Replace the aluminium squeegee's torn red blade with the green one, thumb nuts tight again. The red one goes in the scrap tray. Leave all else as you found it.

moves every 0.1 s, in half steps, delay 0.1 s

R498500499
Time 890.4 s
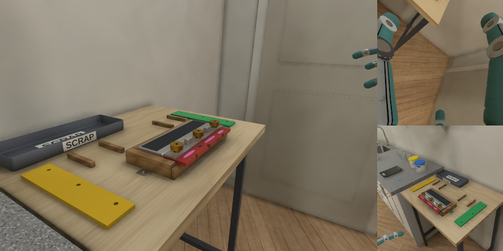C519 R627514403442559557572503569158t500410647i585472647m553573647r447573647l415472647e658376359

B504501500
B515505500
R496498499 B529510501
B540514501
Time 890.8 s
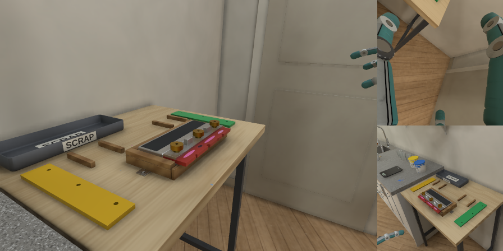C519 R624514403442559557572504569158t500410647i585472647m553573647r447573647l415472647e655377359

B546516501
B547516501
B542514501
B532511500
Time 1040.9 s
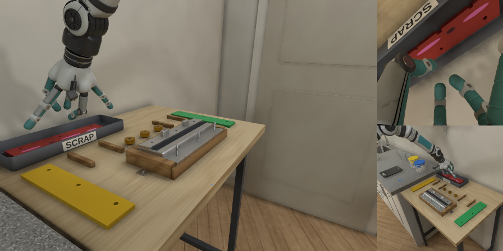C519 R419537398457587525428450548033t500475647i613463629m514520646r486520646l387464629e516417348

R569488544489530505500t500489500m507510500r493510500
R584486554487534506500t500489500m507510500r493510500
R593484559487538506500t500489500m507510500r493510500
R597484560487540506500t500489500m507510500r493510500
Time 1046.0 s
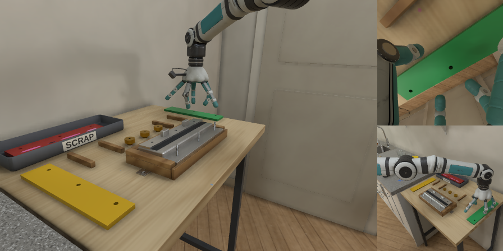C519 R506548476500600500553500585080t500452647i613463629m528539646r472539646l387464629e552457389

R502500482 B501492500
R499496480 B501491500
R499498476 B501489500
R500496471 B502487500
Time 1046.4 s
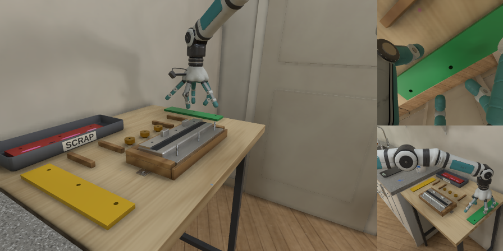C519 R507548476500600500553500585080t500452647i613463629m528539646r472539646l387464629e551445393

R498496470 B502486500
R498496470 B502486500
R501498467 B502485499
R501496467 B502485499
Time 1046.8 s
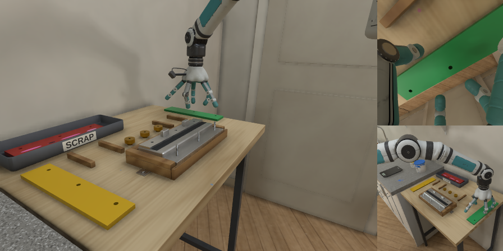C519 R506548476500600500553500585080t500452647i613463629m528539646r472539646l387464629e550437397

R499498468 B502485500
R498496467 B502485500
R498496470 B501486500
R501498474 B501488500
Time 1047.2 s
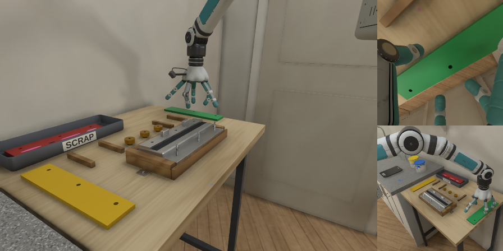C519 R507548476500600500553500585080t500452647i613463629m528539646r472539646l387464629e549429402

R502496475 B501489500
R500496478 B501490500
R499498483 B501493500
R502498487 B501495500
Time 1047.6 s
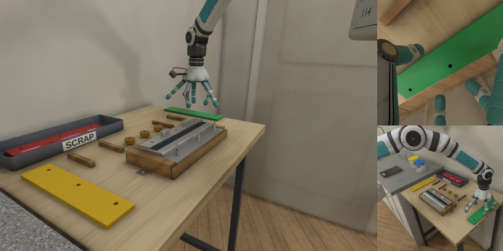C519 R507548476500600500553500585080t500452647i613463629m528539646r472539646l387464629e549424406

R501496491
hold
hold
R498508503
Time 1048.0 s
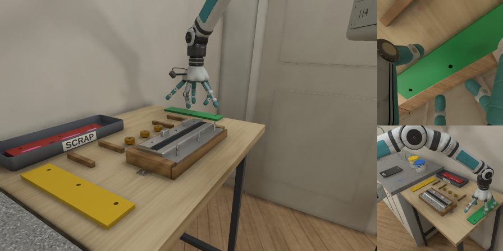C519 R507548476500600500553500585080t500452647i613463629m528539646r472539646l387464629e549424406

R495520511
R494524513
R496518509
R498508503
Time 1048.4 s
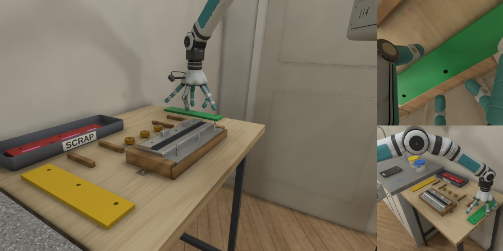C519 R505552478500600499553500585080t500452647i613463629m528539646r472539646l387464629e548429407

R501500498
hold
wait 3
R501498498
R500498500
